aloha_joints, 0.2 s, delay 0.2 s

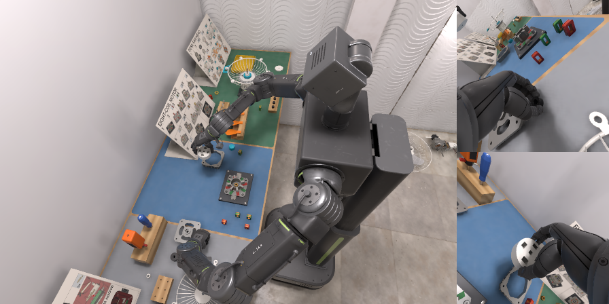R joints 53 37 -69 113 29 -79 60, 511 -81 223, 1 0 -100, 98 17 1, 53, tips 13 6 105, 20 72 105, 5 71 105, -8 36 47, -18 35 43. L joints 56 48 -101 70 131 -41 -100, 444 245 14, 0 -1 -100, 0 100 -1, 15, tips 13 -24 104, 20 -52 105, 5 -52 105, -8 -34 52, -17 -33 47. Torso joints 861. Base. Camera 175 493 1127, 21 -53 -82, -97 -23 -9
[0.973, 0.846, -1.766, 1.227, 2.291, -0.721, -1.753, 0.18, 0.013, -0.024, 0.104, 0.020, -0.052, 0.105, 0.005, -0.052, 0.105, -0.008, -0.034, 0.052, -0.017, -0.033, 0.047, 0.918, 0.641, -1.203, 1.981, 0.511, -1.376, 1.046, 0.66, 0.013, 0.006, 0.105, 0.020, 0.072, 0.105, 0.005, 0.071, 0.105, -0.008, 0.036, 0.047, -0.018, 0.035, 0.043, 0.861, 0.000, 0.000, 0.000]

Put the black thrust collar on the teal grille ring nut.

[1.004, 0.875, -1.779, 1.282, 2.270, -0.717, -1.712, 0.01, 0.014, -0.035, 0.101, 0.019, -0.048, 0.103, 0.005, -0.046, 0.103, -0.008, -0.034, 0.049, -0.018, -0.033, 0.044, 0.931, 0.685, -1.209, 2.001, 0.535, -1.357, 1.045, 0.48, 0.014, 0.026, 0.103, 0.019, 0.062, 0.104, 0.005, 0.062, 0.103, -0.008, 0.036, 0.047, -0.018, 0.035, 0.043, 0.862, 0.000, 0.000, 0.000]
